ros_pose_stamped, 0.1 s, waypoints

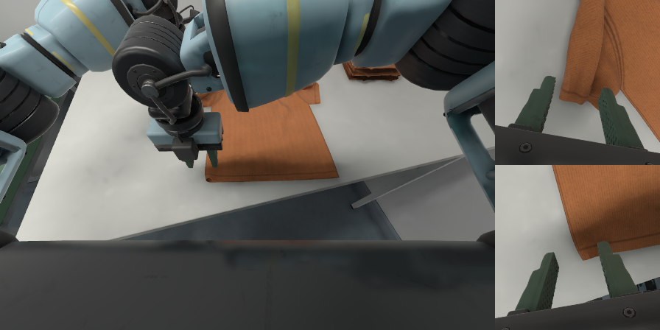R 406 100 854, 0 0 -100, 3 -100 0, 43. L 678 155 852, 11 -13 -99, -75 -66 0, 47. Base. Head 0 60. Camera 217 0 1168, 50 0 -87, 0 -100 0
right_pose: {position: {x: 0.4055, y: 0.1001, z: 0.8539}, orientation: {x: -1.000, y: -0.013, z: 0.000, w: 0.001}}
right_gripper: {position: 0.0430}
left_pose: {position: {x: 0.6781, y: 0.1551, z: 0.8519}, orientation: {x: 0.907, y: -0.412, z: 0.076, w: 0.036}}
left_gripper: {position: 0.0465}
base: {forward: 0.0000, left: 0.0000, turn_left: 0.000}
head: {pan: 0.000, tilt: 1.051}

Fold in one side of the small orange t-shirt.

right_pose: {position: {x: 0.4057, y: 0.0996, z: 0.8541}, orientation: {x: -1.000, y: -0.013, z: 0.000, w: 0.002}}
left_pose: {position: {x: 0.6782, y: 0.1553, z: 0.8526}, orientation: {x: 0.907, y: -0.412, z: 0.076, w: 0.036}}
base: {forward: 0.0001, left: 0.0004, turn_left: 0.000}
head: {pan: 0.000, tilt: 1.046}
